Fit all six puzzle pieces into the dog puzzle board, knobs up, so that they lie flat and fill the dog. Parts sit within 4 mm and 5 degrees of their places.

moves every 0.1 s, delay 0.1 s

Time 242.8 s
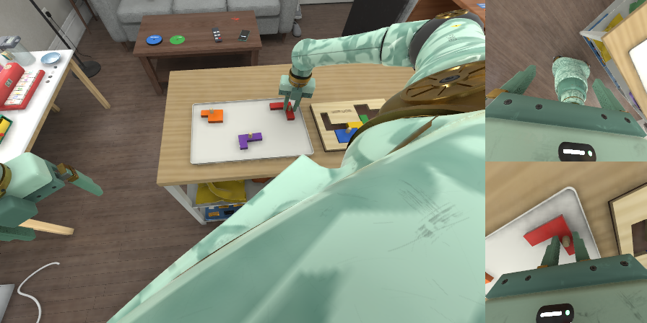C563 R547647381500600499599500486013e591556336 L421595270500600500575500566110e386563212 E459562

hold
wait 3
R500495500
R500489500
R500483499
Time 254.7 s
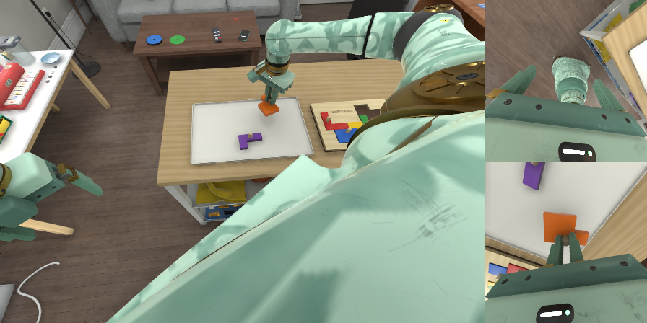C563 R530634377500600500431500573012e587555339 L421595270500600500575500566110e386563212 E459562

R565499499499539500500
R565499500499539500500
R566500500500539500500
R566500500500539499500
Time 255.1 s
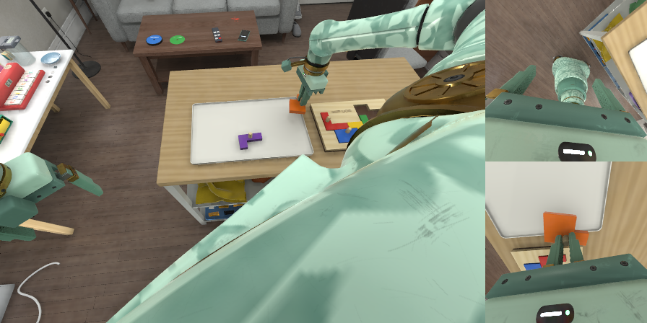C563 R561634377500600499491501600012e603541328 L421595270500600500575500566110e386563212 E459562

R565499499500538499500
R566499499500539500500
R565500500500539500500
R565500500500539500500e507494491
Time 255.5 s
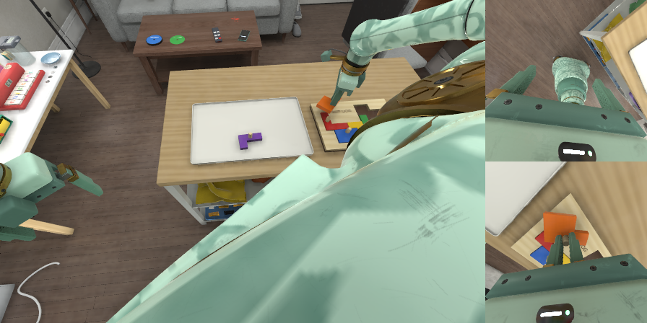C563 R590634377500600499547501588012e608533323 L421595270500600500575500566110e386563212 E459562

R561500500500536500500
R557501500500534499500
R544503500500526499500
R530505500501517499500
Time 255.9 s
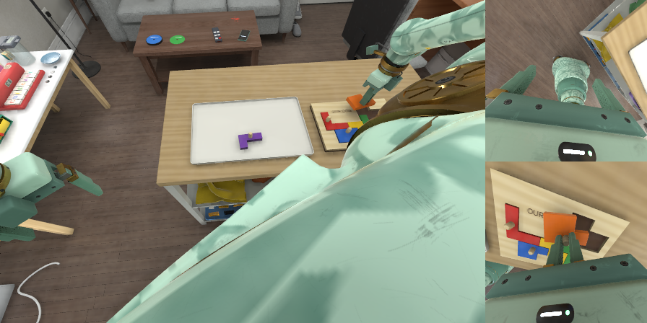C563 R613634377500600499583501556012e609533321 L421594270500600500575500566110e386563212 E459562

R515508500501508499500
R504510499500503500500
R500509500
R500507500
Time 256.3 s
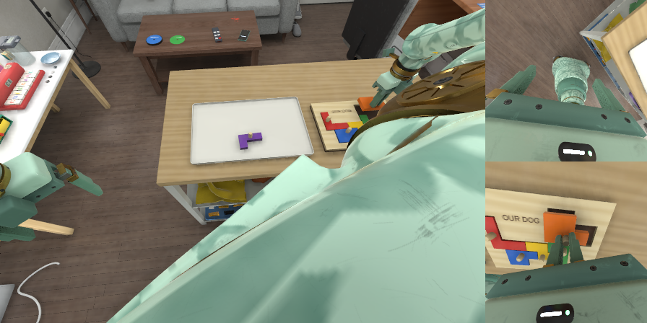C563 R621638377500600499591500542012e608536323 L421594270500600500575500566110e386563212 E459562

R500505500
R500503499
hold
hold
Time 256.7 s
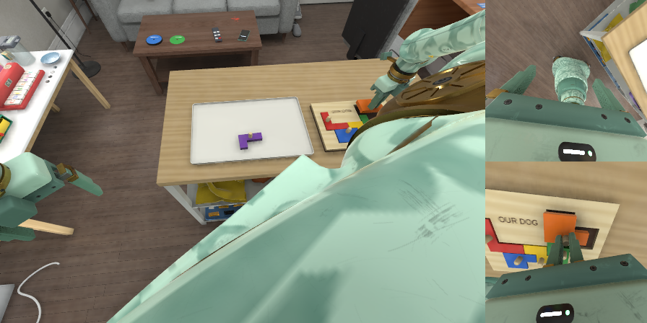C563 R621640377500600499591500542012e607538324 L421594270500600500575500566110e386563212 E459562

R500499500
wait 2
R500501500
R500503501
R500503501
